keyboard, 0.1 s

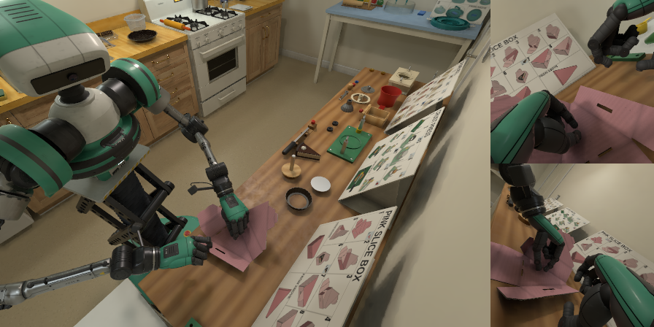R -141 711 304, 52 85 13, 80 -53 27, 22, tips 17 21 106, 17 72 107, 6 43 75, -9 40 66, -21 39 60. L -56 759 389, 4 92 -38, -57 34 75, 0, tips 15 -39 124, 16 -57 125, 6 -44 74, -10 -40 66, -22 -39 59. Base. Camera 1658, -2 72 69, 100 2 0

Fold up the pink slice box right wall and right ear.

R> thumb 0 0 1 index 0 1 1 L> z18
